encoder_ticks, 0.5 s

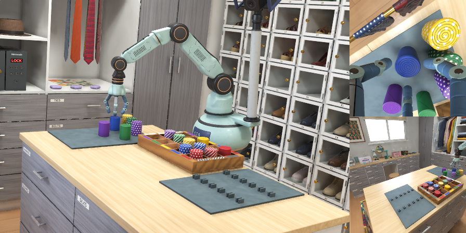R joints 17 36 86 2 52 -138, 534 -163 104, 0 0 -100, -49 87 0, 63, tips 0 -40 146, 34 20 146, -34 20 146. Torso joints 299. Base. Camera 1680 1922 601, -58 -79 -20, -81 57 10
2239,2462,3023,2075,2642,482,63,0,-40,146,34,20,146,-34,20,146,299,0,0,2048

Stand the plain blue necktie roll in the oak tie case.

2238,2490,3033,2076,2604,481,63,0,-39,146,34,20,146,-34,20,146,299,0,0,2048
